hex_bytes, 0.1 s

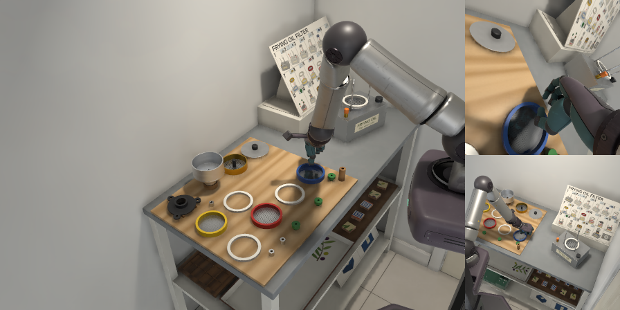R 210 868 1130, 0 100 0, 4 0 100, 9, tips 17 30 106, 18 65 107, 7 44 74, -10 40 66, -22 39 59. Base. Camera 1769, -5 59 81, 100 8 0

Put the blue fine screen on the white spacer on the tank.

8007FC830800800800E88800800800800800800800800800800800800800800800800800800
